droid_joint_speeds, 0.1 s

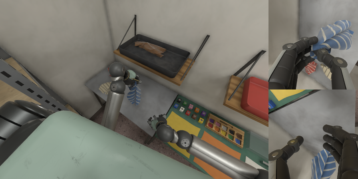R joints 30 37 -83 126 -10 -79 -50, 389 -27 158, 54 16 -83, -73 58 -36, 43, tips 0 -31 145, 23 29 147, 0 29 146, -23 29 147. L joints 4 -7 -1 130 15 -103 -27, 525 195 310, 52 -17 -84, -82 16 -54, 0, tips 0 8 145, 23 1 145, 0 -10 148, -23 -1 145. Torso joints 852. Base. Head 23 54. Camera 120 28 829, 53 23 -81, 39 -92 0

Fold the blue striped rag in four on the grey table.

[0.46, 0.00, -0.59, -0.06, 0.38, 0.33, 0.19, 0.65, 0.000, 0.000, 0.000, 0.000, 0.000, 0.000, 0.000, 0.000, 0.000, 0.000, 0.000, 0.000, 0.02, 0.03, -0.03, 0.03, -0.14, -0.02, -0.31, 1.00, 0.000, 0.000, 0.000, 0.000, 0.000, 0.000, 0.000, 0.000, 0.000, 0.000, 0.000, 0.000, 0.000, 0.000, 0.000, 0.00, 0.00, 0.00]
